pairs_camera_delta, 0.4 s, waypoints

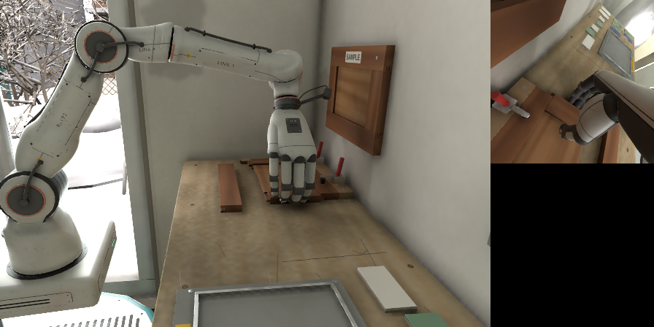R 127 60 845, -2 86 52, 11 51 -85, 57, tips 22 28 177, 30 106 178, 6 105 178, -18 106 173, -39 109 155. Camera 356, 0 -95 -32

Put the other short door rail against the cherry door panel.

position x=-1 y=-3 z=+9 rotation rx=-0.2 ry=+0.0 rz=+0.1 grip=-1 thumb thumb_x=+0 thumb_y=+0 thumb_z=+0 index index_x=+0 index_y=+0 index_z=+0 middle middle_x=+0 middle_y=+0 middle_z=+0 ring ring_x=+0 ring_y=+0 ring_z=+0 little little_x=+0 little_y=+0 little_z=+0
